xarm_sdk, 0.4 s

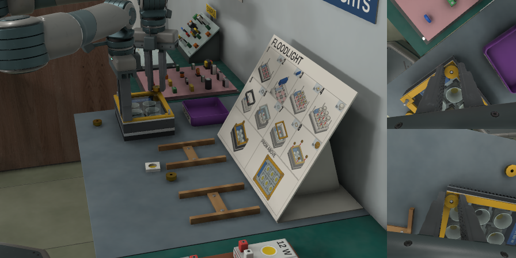R 564 56 75, 0 0 -100, -55 84 0, 24. L 576 262 76, 0 0 -100, 100 3 0, 24. Base. Camera 1112 -1188 657, -26 87 -42, 96 27 -2
right.set_servo_cartesian([563.7, 55.6, 75.2, 179.9, 0.1, -146.9])
right.set_gripper_position(158)
left.set_servo_cartesian([575.7, 261.6, 76.4, -179.9, 0.0, 91.5])
left.set_gripper_position(160)
base.move(0.0, 0.0, 0.0)

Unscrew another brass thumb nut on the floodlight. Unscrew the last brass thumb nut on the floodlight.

right.set_servo_cartesian([564.1, 55.8, 75.4, 180.2, -0.1, -143.2])
right.set_gripper_position(231)
left.set_servo_cartesian([575.6, 261.7, 76.0, -180.1, 0.1, 94.9])
left.set_gripper_position(234)
